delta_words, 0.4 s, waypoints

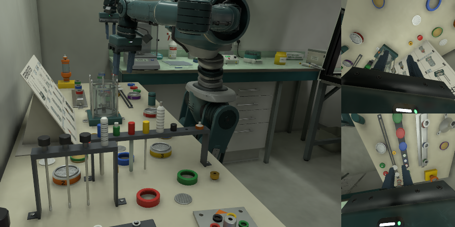R -308 120 1570, 1 100 0, -95 1 -32, 20. L -160 191 1026, -12 99 10, -66 0 -75, 50. Base. Camera 449, 2 32 95, 100 -5 0

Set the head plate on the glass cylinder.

R right 0 tipaway 0 L right 81 down 4 near 129 tipnear 1 ccw 23 tipright 2 B500500500
